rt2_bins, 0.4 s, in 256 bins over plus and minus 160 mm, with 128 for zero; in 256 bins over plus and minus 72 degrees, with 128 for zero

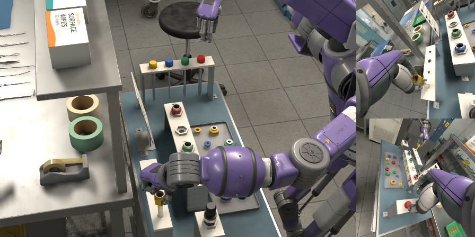R 375 -287 274, 0 0 -100, 56 83 0, 40, tips 15 19 125, 24 74 125, 6 74 125, -10 40 66. L 639 277 184, 0 0 -100, -51 86 0, 13, tips 15 -26 125, 15 -65 126, 6 -44 69, -10 -40 61. Base. Camera 773 1155 1268, -15 -72 -68, -98 19 1

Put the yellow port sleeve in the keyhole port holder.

0 128 128 128 128 128 128 150 128 128 128 128 128 128 128 128 128 128 128 128 116 96 168 128 128 150 255 128 129 128 128 128 128 128 128 127 128 128 127 128 128 128
